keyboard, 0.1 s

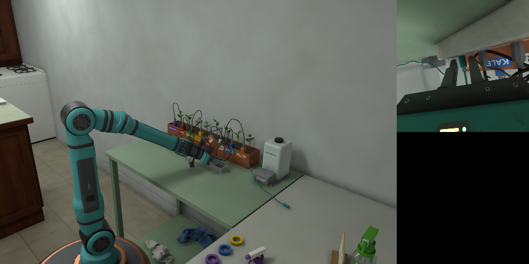R 130 768 1491, 88 44 17, -19 0 98, 24. Base. Camera 816, 0 37 93, 100 -1 0

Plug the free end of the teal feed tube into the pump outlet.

> a8 r5 s3
